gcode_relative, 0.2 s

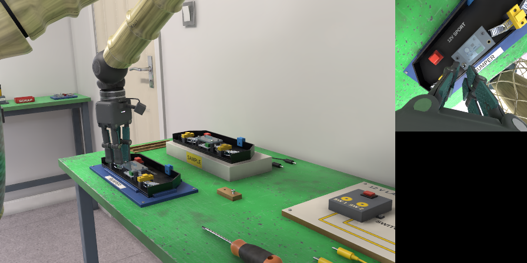R 473 115 60, 0 0 -100, -87 -49 0, 18. Camera 107 -867 350, 52 83 -22, 84 -54 -4

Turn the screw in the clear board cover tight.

G91 G1 X-1.7 Y-1.4 Z-0.1 A0.0 B0.1 C4.9 S23.2
